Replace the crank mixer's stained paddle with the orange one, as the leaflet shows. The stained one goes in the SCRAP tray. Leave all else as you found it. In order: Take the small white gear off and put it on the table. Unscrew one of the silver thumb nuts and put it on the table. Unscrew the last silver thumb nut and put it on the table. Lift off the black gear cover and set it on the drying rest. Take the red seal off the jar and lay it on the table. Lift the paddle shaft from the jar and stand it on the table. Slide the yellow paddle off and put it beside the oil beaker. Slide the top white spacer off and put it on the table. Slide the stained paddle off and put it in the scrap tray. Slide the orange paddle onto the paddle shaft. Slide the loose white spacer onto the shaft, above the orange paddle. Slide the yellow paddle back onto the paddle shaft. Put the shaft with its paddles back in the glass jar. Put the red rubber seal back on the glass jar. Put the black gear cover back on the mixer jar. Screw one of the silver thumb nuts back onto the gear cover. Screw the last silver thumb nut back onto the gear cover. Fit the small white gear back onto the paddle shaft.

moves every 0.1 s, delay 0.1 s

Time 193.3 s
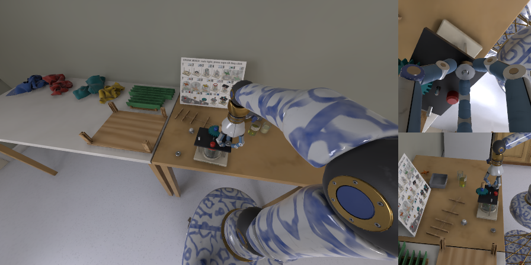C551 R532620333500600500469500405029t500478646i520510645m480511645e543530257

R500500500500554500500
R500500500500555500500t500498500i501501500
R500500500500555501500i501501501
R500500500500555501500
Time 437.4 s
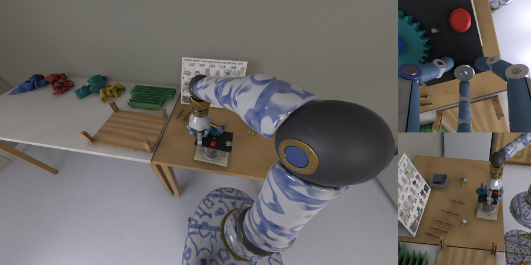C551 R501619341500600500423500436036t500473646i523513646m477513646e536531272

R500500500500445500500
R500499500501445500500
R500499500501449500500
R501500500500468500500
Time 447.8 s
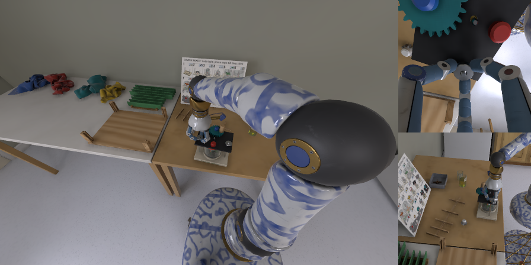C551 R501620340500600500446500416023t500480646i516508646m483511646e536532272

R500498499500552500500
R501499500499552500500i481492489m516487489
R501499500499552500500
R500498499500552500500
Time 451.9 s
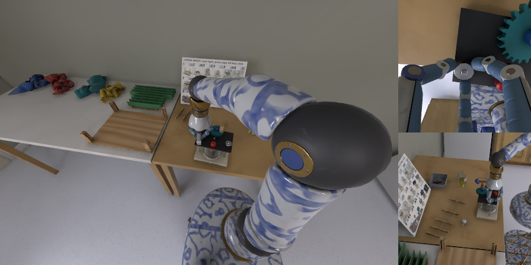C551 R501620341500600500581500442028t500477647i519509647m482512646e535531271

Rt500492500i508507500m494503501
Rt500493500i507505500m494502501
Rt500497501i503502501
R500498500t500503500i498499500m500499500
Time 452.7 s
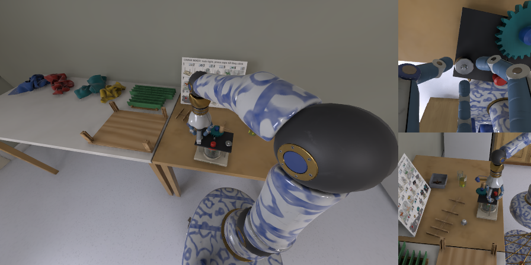C551 R501614341500600500585500448037t500473646i523513646m478513646e535531270

R494491519499463500500t500500501i500500501m499501501
R492499524500461500500t500497501
R492504526501461500500m493504503
R493507526501461500500i503502501
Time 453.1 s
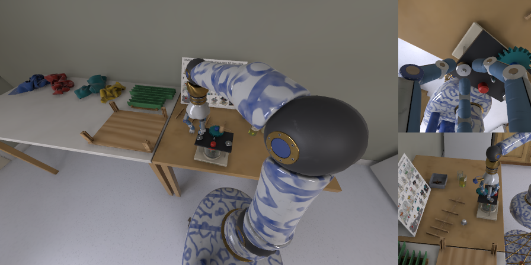C551 R498611349500600499600500500033t500475646i521512646m479512646e532533279

R493509525501461500500
R493510525500461501500
R492510524500461501500
R493510524501462500500
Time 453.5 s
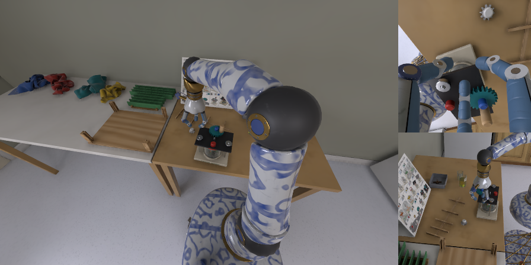C551 R495615360500600499583500555037t500473646i523513647m477513647e530538291

R493511523501461500500
R493513523501461501500
R494516522501461501500
R494517520501461501500
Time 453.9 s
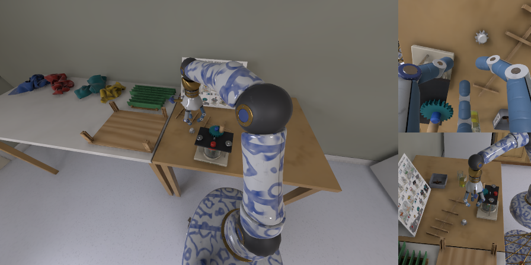C551 R492620370500600499540501592037t500473646i523513647m477513647e529544301

R495519518501461500500
R496522515501462500500
R497524510501462500500
R498523507501461501500
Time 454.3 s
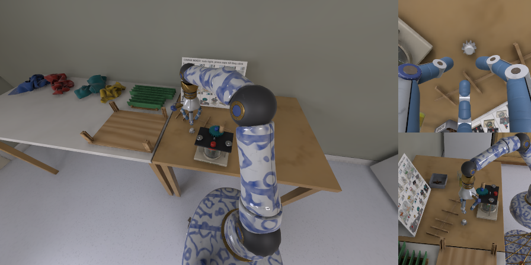C551 R490629377500600500483501599037t500473646i523513647m477513647e530550309

R498520504501461501500
R499516502500464500500
R500509501500477500500
hold
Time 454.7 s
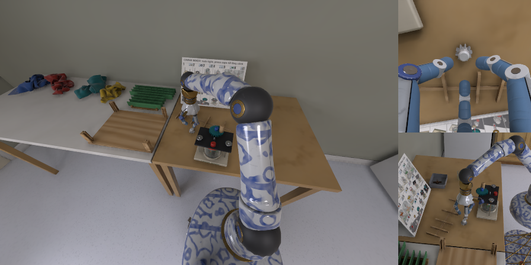C551 R489637379500600499435501576037t500473646i523513647m477513647e531553313

hold
R500500499
hold
R500501500t500502500i497498500m503498500
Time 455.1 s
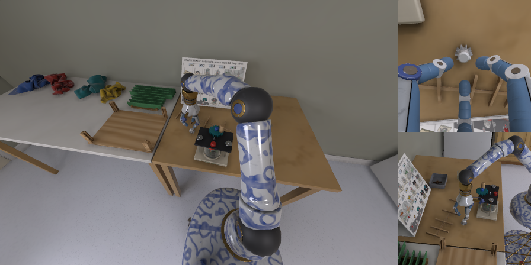C551 R489638379500600500433500574037t500473646i523513647m477513647e532553313

R501510500500502500500i496498499m503498499
R501519499500503500500t500507498i490494496m510494496
R500521499500503500500t500501500i498499499m502499499e502505506
R500519499t500506498i493496497m508496497
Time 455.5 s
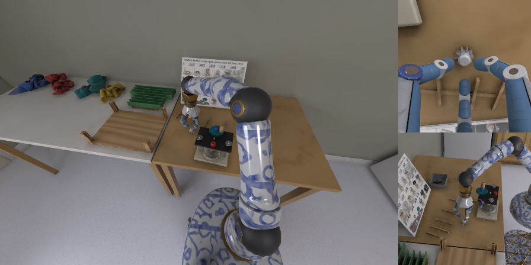C551 R489643379500600499435500576025t500478645i517510645m483510645e532554315

R501514500t500498501i504502502m496502502
R500510500
R500505500
Rt500499501
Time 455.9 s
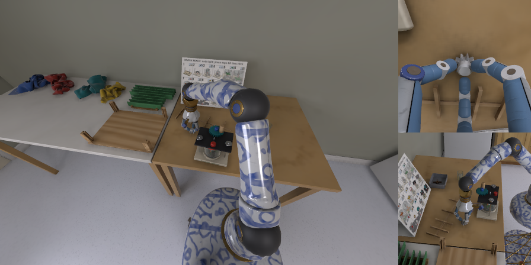C551 R489649379500600499435500576028t500477646i519511646m481511646e532556316

hold
Rt500504500i496498500m504498500
Rt500505500
R500500499t500505500i496498500
Rt500505500i496498500m504498500
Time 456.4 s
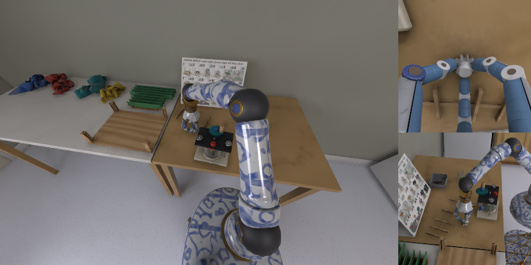C551 R489649379500600500435500576023t500480647i517510646m483510646e532556316

Rt500505500i496498500m504498500
Rt500503500i496498500m501499500
Rt500505497i493496496m507496496
Rt500511493i486492491m515492491
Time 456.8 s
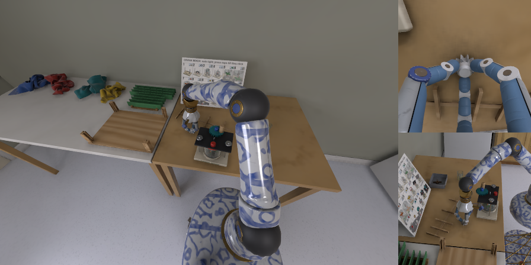C551 R489649378500600500435500576019t500483647i515509647m484509647e532556316

Rt500511494i486492491
hold
Ri487492493m513493493
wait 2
R500500501
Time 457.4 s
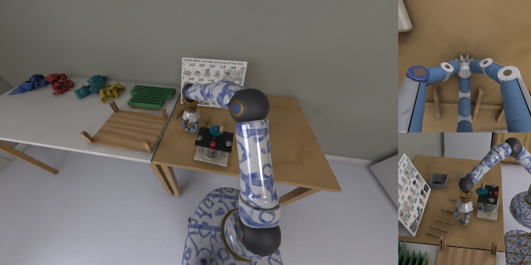C551 R489649378500600500435500576017t500484646i514508646m485508646e532556316

hold
hold
hold
R500496500
R500491500
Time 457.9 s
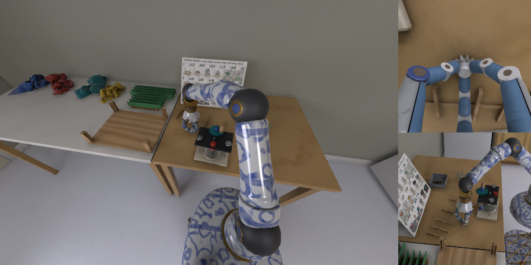C551 R489648379500600500435500576017t500484646i514508646m485508646e532556316

R500485500
R501484500
R501489500
hold
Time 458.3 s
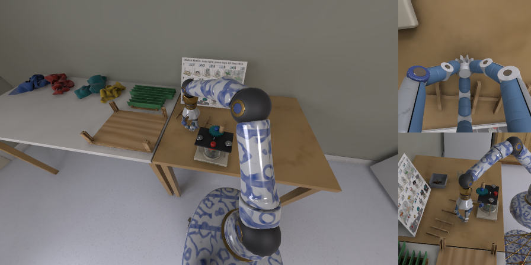C551 R490643379500600500435500576017t500484646i514508646m485508646e532554315

hold
hold
R500484499500496500500
R501468498500492500500
R505458492500490500500
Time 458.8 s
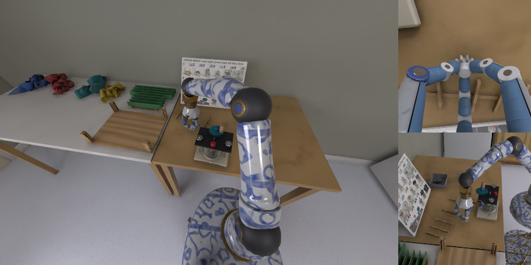C551 R490638379500600500432500574017t500484646i514508646m485508646e533552313

R510456487500490500500t500512495i485491492m515491492
R515458480499490500500t500513494i483490490m517490491
R519463475499489500500t500515492i481489488m518489489
R523470469499489500500
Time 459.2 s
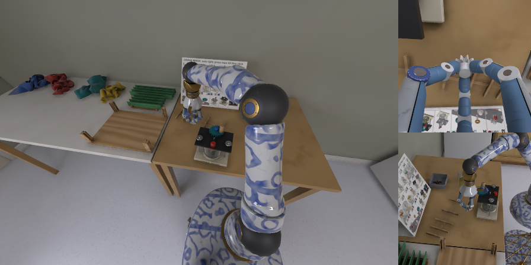C551 R494620372500600500422500563017t500484646i514508646m486508646e537544302

R526474465499490500500
R527476464499490500500
R527477464499490500500
R527478464499490499500
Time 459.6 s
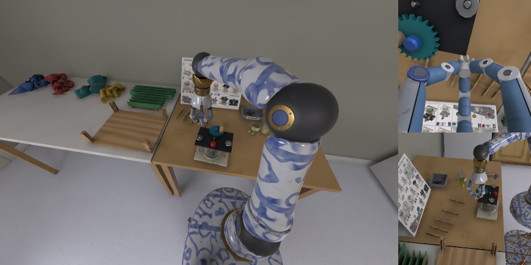C551 R505609358499600500413499550016t500484646i514508646m486508646e541534283

R527480464498490499500
R525488468498490499500
R520496473499490500500
R512499484499494500500
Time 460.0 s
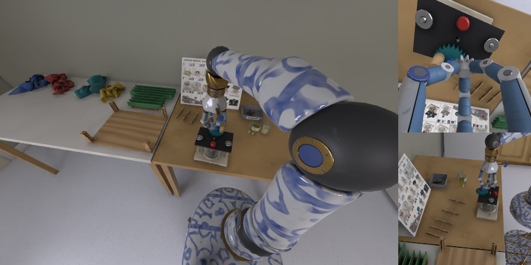C551 R516603344499600499407500537016t500484646i514508646m486508646e538530265

hold
hold
hold
R500513499500502500500
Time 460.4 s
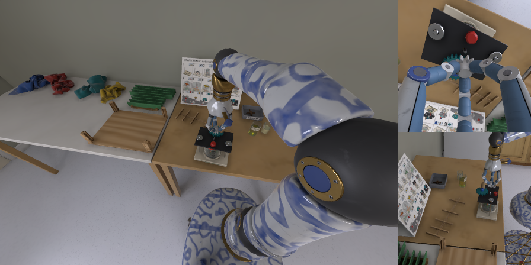C551 R518602341499600498406500533016t500484646i514508646m486508646e538530264

R500525498500505500500
R500525498500505500500
R500518499501504500500
R500512499
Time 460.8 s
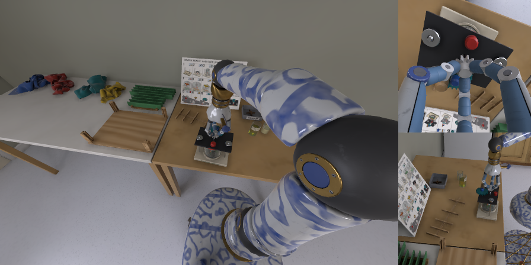C551 R518611340499600498408500539016t500484646i514508646m485508646e538530265

R500508500
R500507500
R500507500
R500507500t500514493m519490489
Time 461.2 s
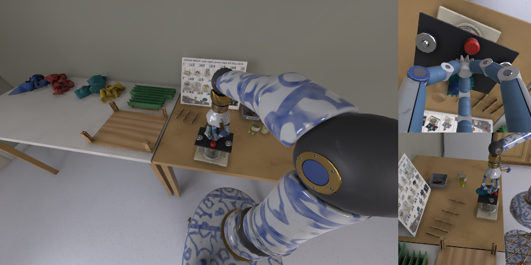C551 R518615340499600499408500540016t500484646i514508646m485508646e539530265

R500506500
R500504500
hold
hold
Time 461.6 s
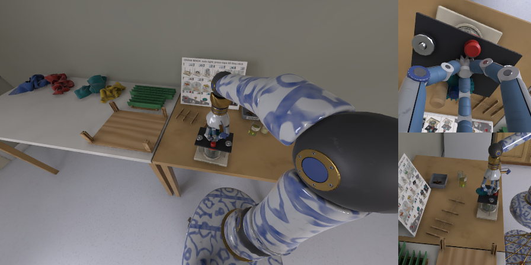C551 R518617340499600499408500540016t500484646i514508646m486508646e539530266

R501490500500500500500
R500481500
R500484499501500499500t500512494i484491491m516492491
Rt500510496i487492493m513494493
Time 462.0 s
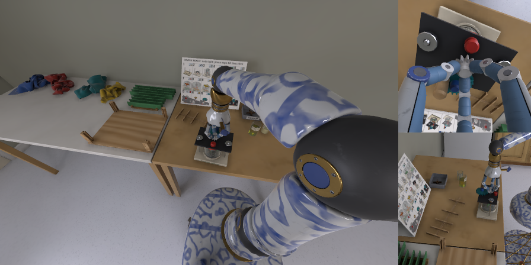C551 R518612340500600500408500540016t500484646i514508646m486508646e538530264

R500499500500500500500
hold
Rt500510495
R500498500
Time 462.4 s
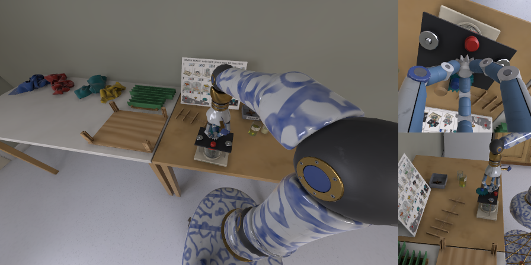C551 R518612340500600500408500540017t500484646i515508646m486508646e538530264

R500496500
hold
R500498500
Rt500512494i484492491m514492492
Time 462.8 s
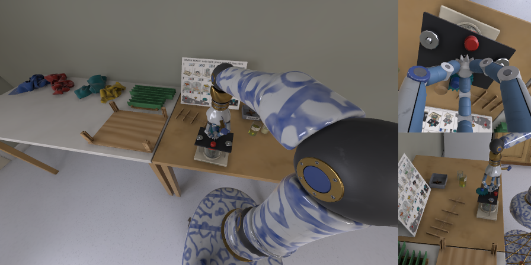C551 R518611340500600500408500540017t500484646i515508646m486509646e538530263

Rt500513493i482491489m516491490
Rt500515492i480490488m518490489
R500502500
R501509500
R501514500t500512494i483491490m515491491
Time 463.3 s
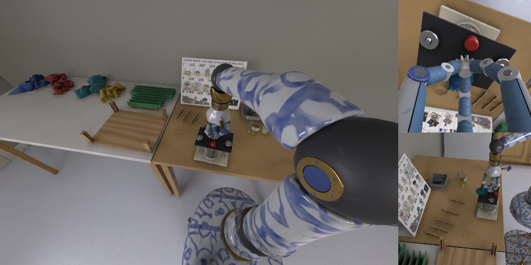C551 R518613340500600500408500540016t500484646i514508646m486509646e538530264

R501514500i482490490m516491491
R500510500t500514493i481489488m518490489
hold
hold
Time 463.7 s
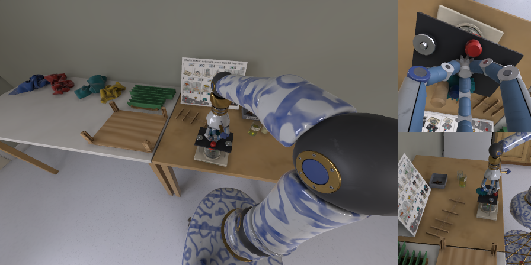C551 R518617340500600500408500540018t500483646i515508646m485509646e539530265

R500501500t500511495i485492492m514492492
Rt500504499i495497498m505497498
Rt500499500i501500500m499500500
Rt500499500i501501500m499501500
Rt500498500i502501500m498501500
Rt500498500i502501500m498501500
Rt500494499i505503500m495503500
Rt500493500i508505501m492505501
Ri509505501m493504501
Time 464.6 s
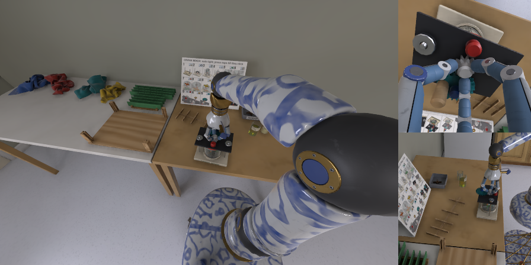C551 R518617340500600500408500540028t500477646i518510645m480511646e539530265

Ri508505502m497502501
Ri502502501
Rt500499500i499500500
R500498500i498499500
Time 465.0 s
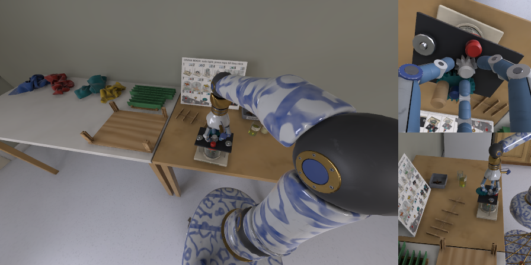C551 R518617340500600500408500540037t500475646i524514647m478513646e539530265

R500491500
R500483499t500496500i502501500m497502500
R499473494t500491500i507504500m492504500
R497467488t500486500i512507500m488507500
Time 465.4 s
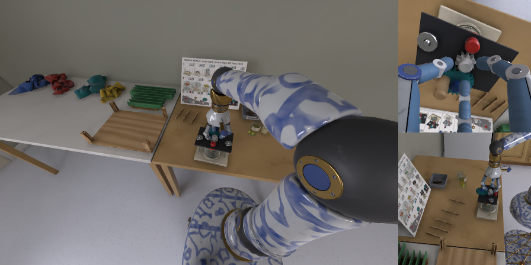C551 R518610339500600500408500540042t500470646i525515647m475515647e538530262

R495466480t500486500i512507500m488507500
R493469474t500491500
R493475473
R494482477
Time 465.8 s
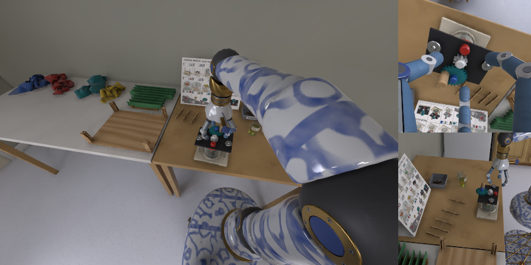C551 R515597329500600501408500540068t500457646i536521647m464521647e534530250

R496491486
R499497495e496502496
Re497501501
hold
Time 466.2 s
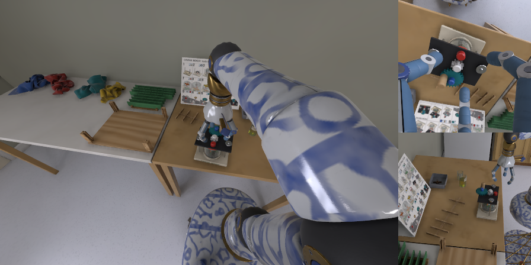C551 R514594326500600500408500540069t500457646i537522647m463521647e532531246

hold
hold
hold
hold
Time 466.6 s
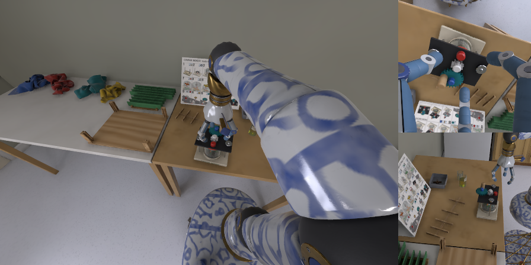C551 R514594326500600500408500540069t500457646i537522647m463521647e532531246

hold
hold
hold
hold
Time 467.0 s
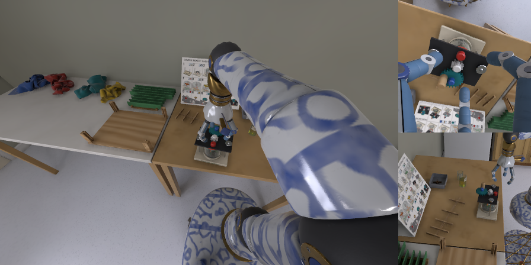C551 R514594326500600500408500540069t500457646i537522647m463521647e532531246

done
